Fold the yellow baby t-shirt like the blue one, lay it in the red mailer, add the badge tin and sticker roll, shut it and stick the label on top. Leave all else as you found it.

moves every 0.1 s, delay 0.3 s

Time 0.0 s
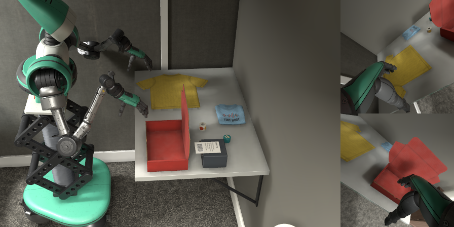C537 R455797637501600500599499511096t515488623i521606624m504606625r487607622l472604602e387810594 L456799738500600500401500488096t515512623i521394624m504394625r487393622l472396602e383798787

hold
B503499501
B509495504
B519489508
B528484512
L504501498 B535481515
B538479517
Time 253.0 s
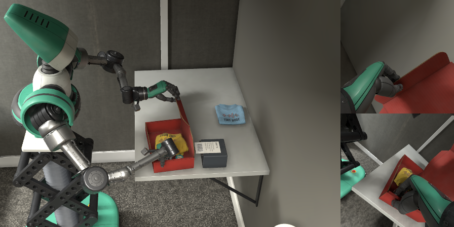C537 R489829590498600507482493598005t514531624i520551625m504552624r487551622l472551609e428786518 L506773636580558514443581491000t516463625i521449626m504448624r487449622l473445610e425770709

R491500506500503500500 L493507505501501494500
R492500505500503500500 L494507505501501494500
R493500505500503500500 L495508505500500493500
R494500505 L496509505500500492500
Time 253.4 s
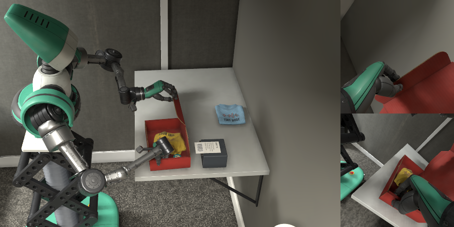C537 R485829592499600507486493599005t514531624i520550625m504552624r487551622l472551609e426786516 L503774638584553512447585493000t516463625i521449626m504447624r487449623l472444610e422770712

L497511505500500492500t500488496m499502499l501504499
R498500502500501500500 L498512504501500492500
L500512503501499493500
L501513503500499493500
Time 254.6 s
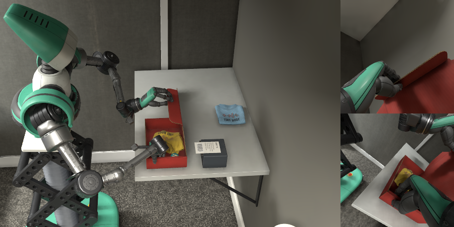C537 R482829595499600507490493599005t514531624i520551625m504552624r487550622l472551609e424787515 L499780639597524511476597498000t516461624i521448626m503447624r487448623l473447609e418776712

Li499509497m501501500r502508496l499500500
hold
hold
L502508502499500499500
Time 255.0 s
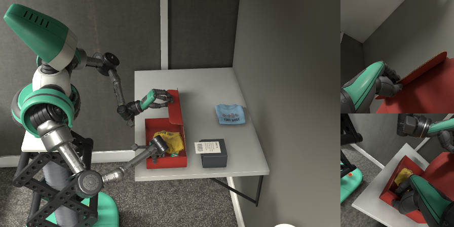C537 R482829595499600507490493599005t514531624i520551625m504552624r487550622l472551609e424787515 L499781639597521511479598498000t516461624i521448626m503447624r487448623l473448609e418776712

L503511502499501496500
L504513502500501495500
L506512502500500494500
L507512502500499494500
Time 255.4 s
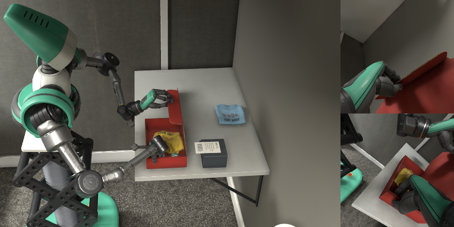C537 R482829595499600507490493599005t514531624i520551625m504552624r487550622l472551609e424787515 L499781639597520511480598498000t516461624i521448626m504447625r487448622l472448609e418777711

L507512502500499494500
L507512502500500495500
L507512502500500496500t499489496m500502499r501506497l500501500
L507512502501500496500
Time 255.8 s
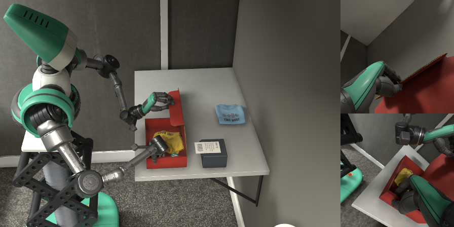C537 R482829595499600507490493599005t514531624i520551625m504552624r487550622l472551609e424787515 L501784639599509510491600499000t516462625i521448626m504447625r487449622l472448609e419779708

L506511502501500497500
L506510502500500499500
L506509502
L505508502
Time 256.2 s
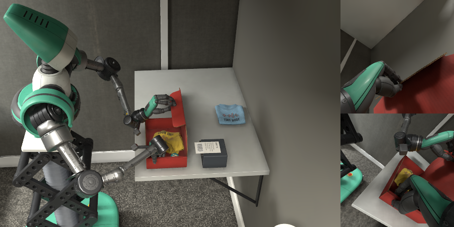C537 R482829595499600507490493599005t514531624i520551625m504552624r487550622l472551609e424787515 L503786639599501510499600500001t516462624i522446627m504446625r487448622l472448609e420780706

hold
L502507502
hold
Rl501500500 Lt499492497i499509497r501506497
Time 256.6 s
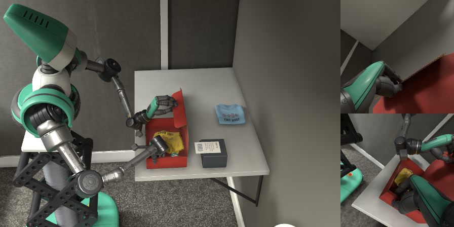C537 R482829595499600507490493599005t514531624i520551625m504552624r487550622l472551609e424787515 L504787640600498510502600500002t515462624i522446627m504445625r487447623l472449609e420781705

Lt500497499i500503499m500501499r501502499
L501506502499499503500t500501500i500499500m500499500r500499500l500499500
L500504502499499504500m500499500r500499500l500498500
L500501501t500502500i499500499m500499499r500499499l500497500
L500499501500500503500t500503500i499500499m500499499r500499499l500497500
L500499501t500506500i499496499m500496499r500496499l500494500
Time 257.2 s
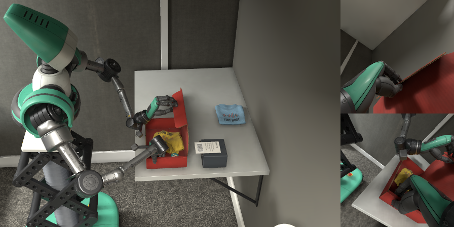C537 R482829595499600507490493599005t514531624i520551625m504552624r487550622l472551609e424787515 L504788640599500510500600500006t515463624i522442628m504442626r487444623l472448609e420781705

Rl499500500 L499499501500500503500t500510500i500489498m500490500r501491499l499487500
L499499501t500514500i499483498m500487499r501486499l499483500e501496503
L500499501500500502500t500515500i499481496m501484499r501485498l500482500
L500499501t500510500i500491499m501483499r502488497l501489500
